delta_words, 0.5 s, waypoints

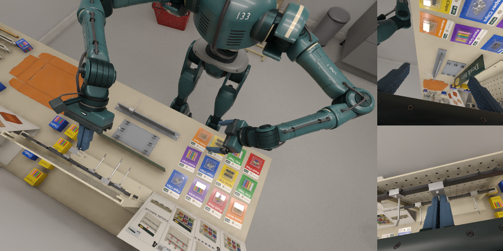R -244 535 165, -32 71 -62, -89 0 45, 3. L 169 689 262, -57 77 29, -46 0 -89, 110. Base. Camera 878, 8 91 40, 100 -9 0

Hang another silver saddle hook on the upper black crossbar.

R left 8 up 1 near 14 tipaway 0 close 3 L right 0
